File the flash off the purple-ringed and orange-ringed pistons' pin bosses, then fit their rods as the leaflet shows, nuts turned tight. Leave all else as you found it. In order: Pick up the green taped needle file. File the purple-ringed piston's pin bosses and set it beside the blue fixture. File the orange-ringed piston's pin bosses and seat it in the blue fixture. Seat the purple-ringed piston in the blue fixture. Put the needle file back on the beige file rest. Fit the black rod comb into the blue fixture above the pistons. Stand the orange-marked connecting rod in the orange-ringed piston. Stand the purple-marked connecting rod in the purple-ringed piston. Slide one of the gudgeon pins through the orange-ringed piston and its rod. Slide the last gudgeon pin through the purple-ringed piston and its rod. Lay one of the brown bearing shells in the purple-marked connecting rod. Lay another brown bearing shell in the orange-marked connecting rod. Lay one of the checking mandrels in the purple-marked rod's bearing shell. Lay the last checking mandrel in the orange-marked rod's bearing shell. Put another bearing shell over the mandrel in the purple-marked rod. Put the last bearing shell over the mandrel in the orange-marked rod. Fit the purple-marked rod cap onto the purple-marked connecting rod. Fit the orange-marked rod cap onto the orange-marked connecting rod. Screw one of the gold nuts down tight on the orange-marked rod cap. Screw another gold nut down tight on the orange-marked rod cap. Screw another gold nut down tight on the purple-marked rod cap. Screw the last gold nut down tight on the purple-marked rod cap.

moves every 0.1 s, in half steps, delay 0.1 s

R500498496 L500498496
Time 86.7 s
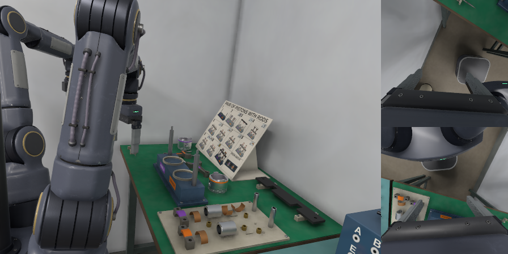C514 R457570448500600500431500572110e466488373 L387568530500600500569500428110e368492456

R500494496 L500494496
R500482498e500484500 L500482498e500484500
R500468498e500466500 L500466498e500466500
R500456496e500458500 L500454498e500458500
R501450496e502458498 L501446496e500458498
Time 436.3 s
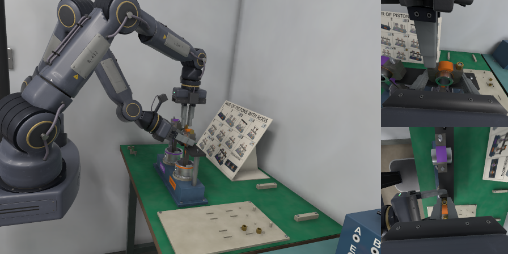C514 R502561492499600501594500534012e452478436 L506571485584542533537500407074e415479467

R498498498500518500500
hold
hold
hold
hold
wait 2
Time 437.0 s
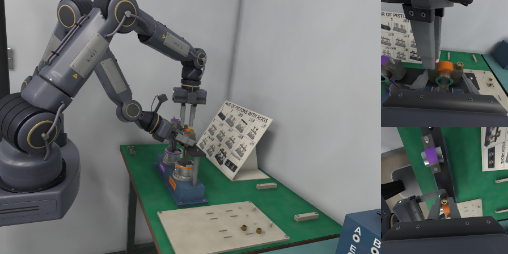C514 R502560492500600500598500522020e451478437 L506571485584542533537500407074e415479467

hold
hold
R496500499
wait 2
R498498500
R498498500500492500500
R498498500500452500500
R498498500500410500500
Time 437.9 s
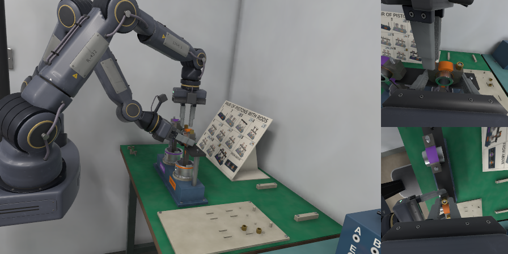C514 R502561491500600500597500524020e451478437 L506571485584542533537500407074e415479467

R498498500500392500500
R498500500500390500500
R498500500500386500500
R496498499500388500500
R496498499500386500500e525510477
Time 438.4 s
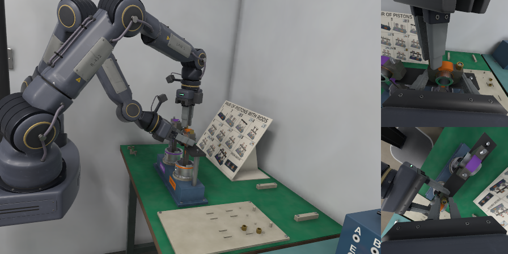C514 R502561492500600500536500593020e456479432 L506571485584542533537500407074e415479467

R498498500500386500500
R498498500500388500500
R498498500500386500500
R498498500500388500500
R498500500500386500500
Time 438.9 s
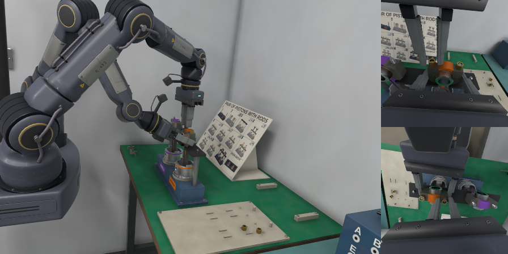C514 R502560491500600500435500576020e462481427 L506571485584542533537500407074e415479467

R496500500500386500500
R496500500500388500500
R498498500500388500500
R498498498500388500500
R498498500500386500500
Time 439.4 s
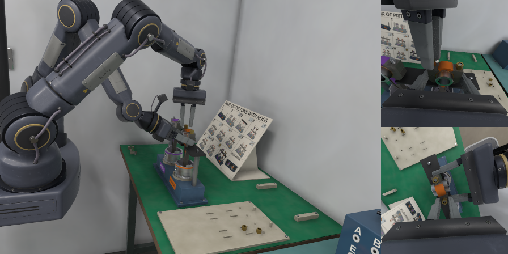C514 R502561492500600500402500480020e467485424 L506571485584542533537500407074e415479467

R498500500500386500500
R498498500500386500500
R496498500500386500500e523522487
R496500500500388500500
R498500498500388500500
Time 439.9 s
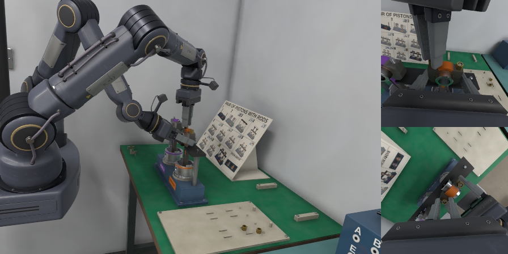C514 R502560492500600500472500404020e472489420 L506571485584542533537500407074e415479467

R498498500502386500500
R496498500500392500480
R498498500500424500500
R498498500500458500500
R498500500500482500500
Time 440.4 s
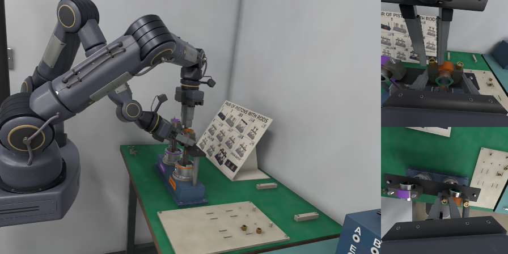C514 R502560491500600500562500421020e476493418 L506571485584542534537500407074e415479467

hold
hold
hold
hold
R498500500500548500500
R498500500500596500500
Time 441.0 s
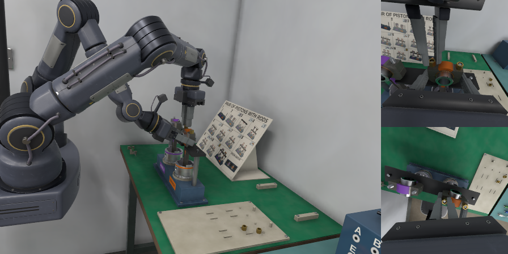C514 R502560491500600500564500423012e477494418 L506571485584542533537500407074e415479467

R496500500500612498500
R496500500500614498500e487486508
R496500500500612500500
R498500500500614500500
R498500500500612500500
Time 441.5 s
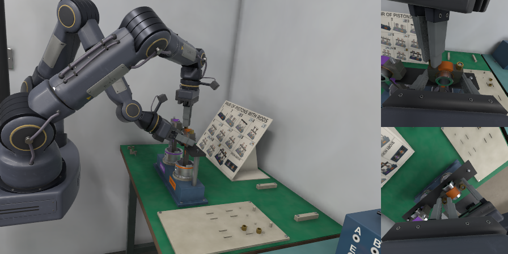C514 R502560491500600500465500406012e473489420 L506571485584542534537500407074e415479467

R498500500500612500500
R498500500500612500500
R498500500500616500500
R498500500500612500500
R498500500500612500500
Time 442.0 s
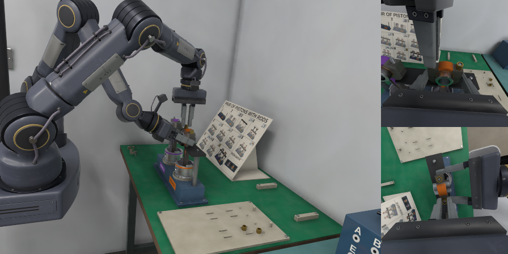C514 R502561491500600500401500486012e467485423 L506571485584542534537500407074e415479467

R498500500500612500500
R498500500500614500500
R498500500500612500500
R498500500500612500500
R498500500500612500500
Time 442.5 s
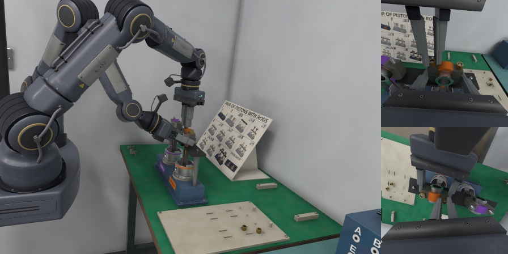C514 R502561491500600500440500580012e462481427 L506571485584542533537500407074e415479467

R498500500500614500500
R498500500500612500500e488496516
R498500500500610500500
R498500500500612500500
R498500500500612500500
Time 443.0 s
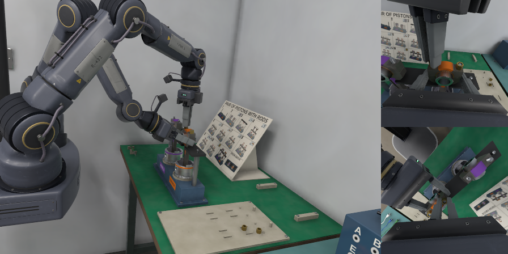C514 R502561491500600500541500591012e457479431 L506571485584542533537500407074e415479467

R498500500500612500500
R498500500500606500510
R498500500500576500508
R498500500500542500500
R498500500500518500500
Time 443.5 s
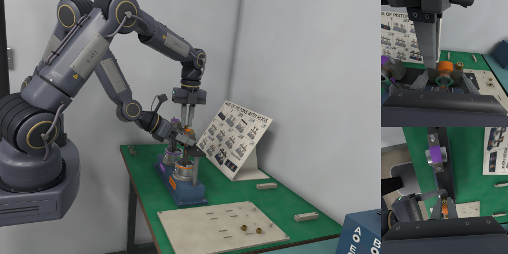C514 R502561492500600500596500526016e451478436 L506571485584542533537500407074e415479467

hold
hold
hold
hold
R498498498500452498500
R498498498500404498500
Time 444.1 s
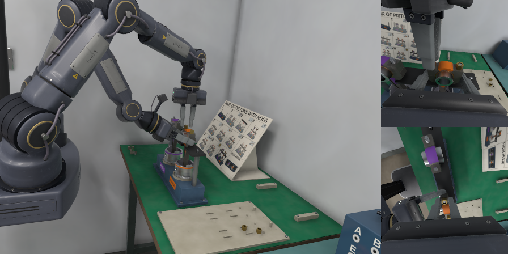C514 R502561492500600500596500526020e451478437 L506571485584542533537500407074e415479467

R498498498500388500500
R498498500500388500500
R498498500500386500500
R496498500500388500500
R498498500500386500500
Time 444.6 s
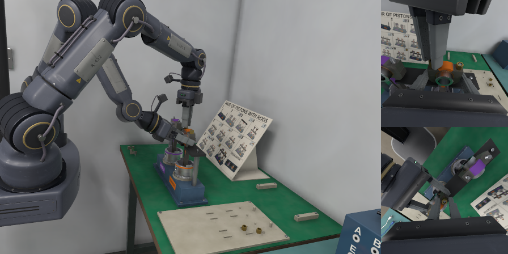C514 R502561491500600500525500597020e456479432 L506571485584542533537500407074e415479467

R498498500500386500500
R498500498500388500500
R496500499500388498500
R496498500500386498500
R498498500500386500500
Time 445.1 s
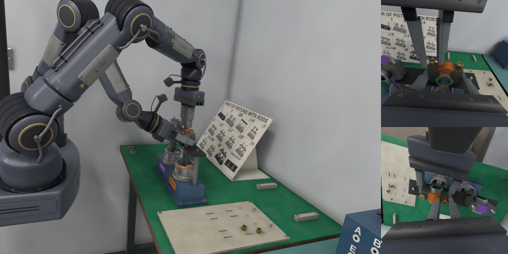C514 R502561491500600500427500568020e461481427 L506571485584542533537500407074e415479467

R498498500500388500500e526518485
R498498500500386500500
R498498500500386500500
R496500500500388500500
R496500500500388500500
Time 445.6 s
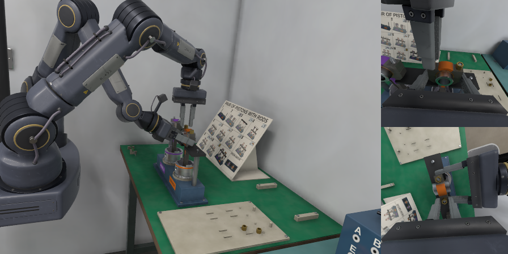C514 R502561491500600500405500469020e467485423 L506571485584542533537500407074e415479467

R498498500500386498500
R498498498500388498500
R496500499500386500500
R498498500500390500500
R498498500500386500500
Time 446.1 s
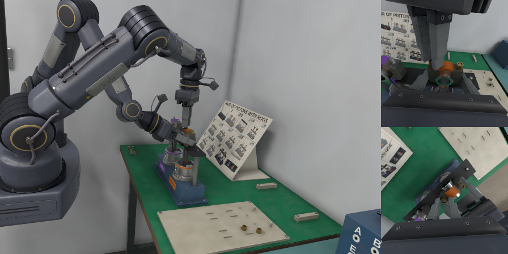C514 R502561491500600500482500402020e472489420 L506571485584542533537500407074e415479467

R498498500500388500500e523524489
R498500500500392500480
R498500500500424500500
R496498500500458500500
R496498500500482500500
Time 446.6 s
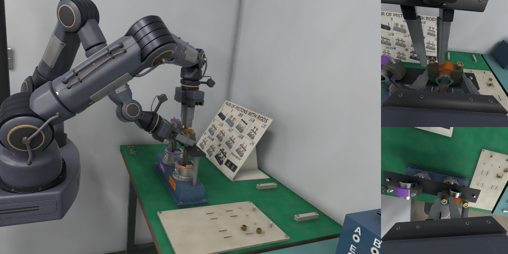C514 R502561491500600500564500423015e477494417 L506571485584542533537500407074e415479467

hold
hold
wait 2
R498498500500546500500
R498498500500592500500
R498498500500606500500
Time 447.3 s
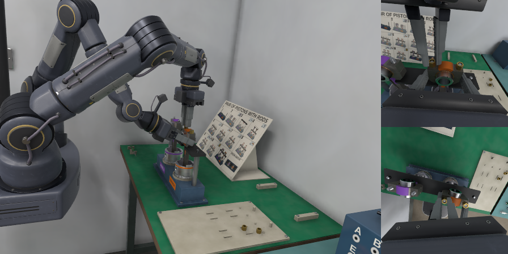C514 R502561491500600500557500418012e476493418 L506571485584542534537500407074e415479467

R498498500500610498500
R498498498500608498500
R498498498500612500500
R498498498498612500500
R498498498498608500500e487492512
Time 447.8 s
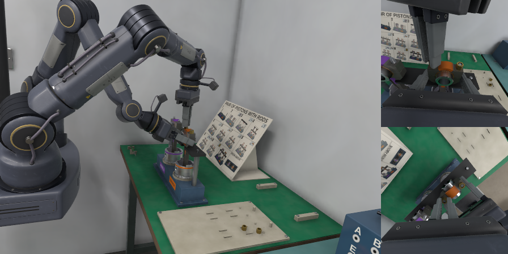C514 R502561491500600501459501409012e471488420 L506571485584542534537500407074e415479467

R498498498498608500500
R498498498500610500500
R498498498500610500500
R498498496498610500500
R496500497498608500500
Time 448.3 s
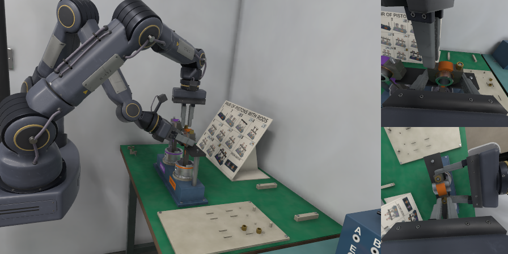C514 R502561492500600501401500489012e467484423 L506571485584542534537500407074e415480467

R496500499498610500500
R496498499498608502500
R496498499500608502500
R496498499500610500500
R496498499498610500500
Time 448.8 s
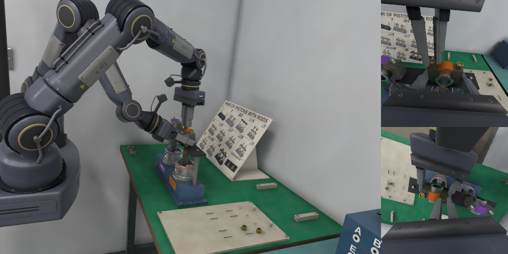C514 R502561491500600500439500580012e461481427 L505571485584542534537500407074e415480467

R496498499498610500500
R496498499500608500500
R496498499500598500500
R496498500500588500500e491496511
R496498500500584500500
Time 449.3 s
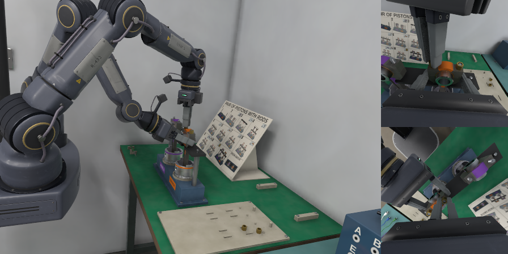C514 R502561491500600500535500594012e456479432 L505571485584542534537500407074e415480467

R496498500500584500500
R496498500500584500500
R496498500500584500500
R496498500500584500500
R496498500500584500500
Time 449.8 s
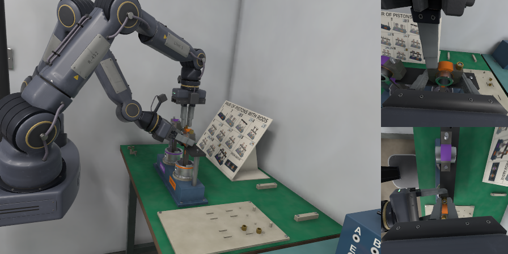C514 R502561491500600500592500540012e452478435 L505571485585542533537500407074e415479467

R498498500500584500500
R498498500500580500500
R498498500500550500500
hold
hold
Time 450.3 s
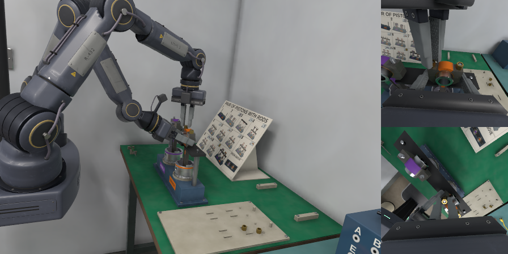C514 R502561491500600500596500473014e448477439 L505571485584542533537500407074e415479468

hold
R498498498500500500510 L498498500500500500518
R498498498500500500508
hold
hold
hold
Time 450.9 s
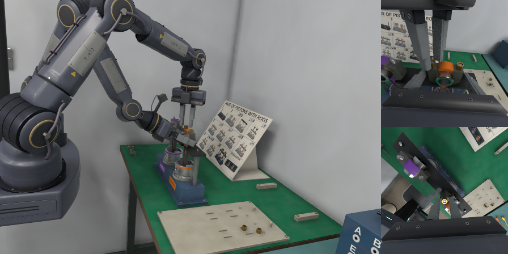C514 R502561491500600500596500472022e448477439 L506571485584542533537500407092e415479468

hold
R501486496500496500505 L485494496
R512464484500488500500 L464482486
R530464464500472500500 L446470487
R553486439500452500500 L439462498
R569506425500440500500 L446460523
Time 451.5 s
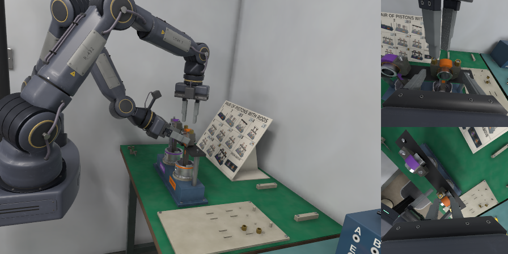C514 R505555487500600500599500483027e449476436 L499568483584542533537500407092e409475468

R575512420500436500500 L456460554
R573512422500436498500 L465470577
R573512420500434498500 L466486585
R573510420500434500500 L468506585
R572510418500434500500 L470524580
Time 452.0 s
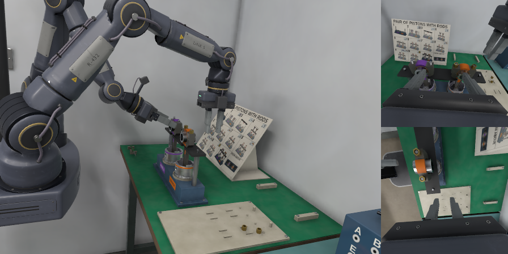C514 R525558466500600500591500541027e461480425 L487559498584542533536500407092e399467482

R573512420500434498500 L480534567
R571514423500436498500 L500530548
R567522425498436500500 L510520529
R562536430498432500500
R551554443500432498500
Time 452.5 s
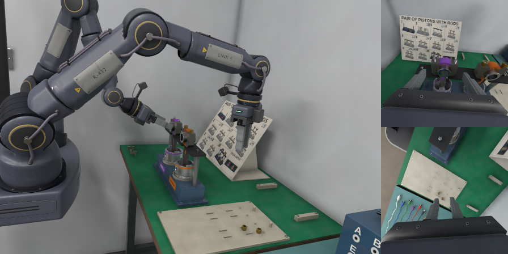C514 R546563445500600500550500586027e474490416 L485567514584542533536500407092e407469493

R541572455500432498500 L496498500
R532586464500432500500
R525596473500434500500
R521604475500434498500
R520602479500436498500
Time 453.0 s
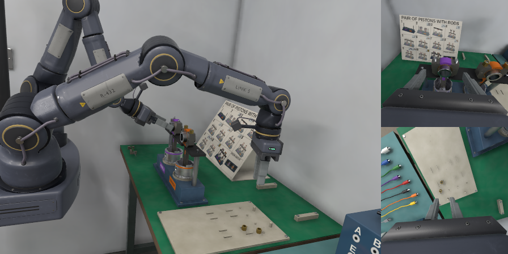C514 R557584433500600500489500599027e485505410 L485567514584542533537500407092e408469493

R516594482500446498500
R509578489500464500500
R503550494500480500500
R500520498500492498500
hold
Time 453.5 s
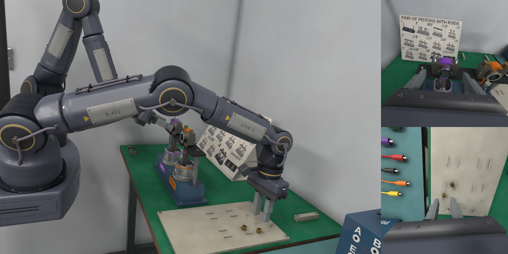C514 R561607429499600500449500586027e491519408 L485567514584542533537500407092e408469493

hold
R498496500
R498510500 L504502501
R500532502500502500500 L515506506
R500542502500504500500 L521510509
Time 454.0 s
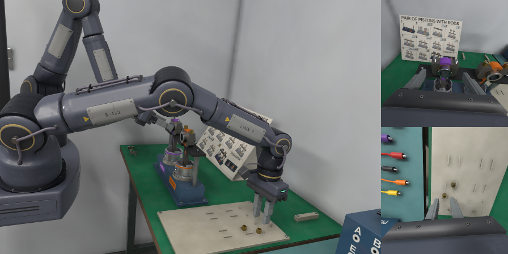C514 R561609428500600500448500586027e491520408 L485567514584542533537500407092e408469493

R498534500 L524512511
R498518498 L521512509
L521512509
L515508506
hold
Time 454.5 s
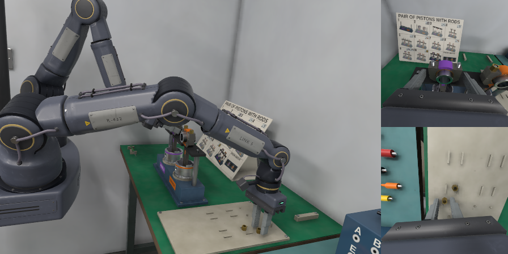C514 R562616428500600500450500586027e493525409 L492571517584542533537500407092e415473493

L498500500
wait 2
R498498500500500500473 L498498500500500500460
L498498500500500500460
L498498500500500500460
hold
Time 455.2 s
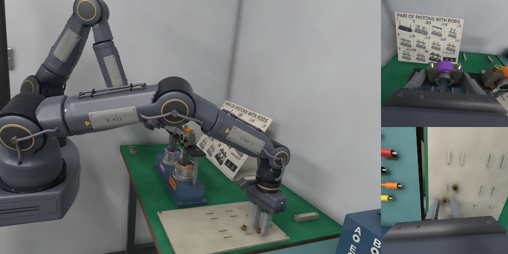C514 R562616428500600500450500586020e493525409 L493571517584542533537500407092e416473493

L496500502500500500460
L496500500500500500490
R496480502500498500500 L496500500500500500490
R494450503500496500500 L498500500500500500490
R491422507500480500500
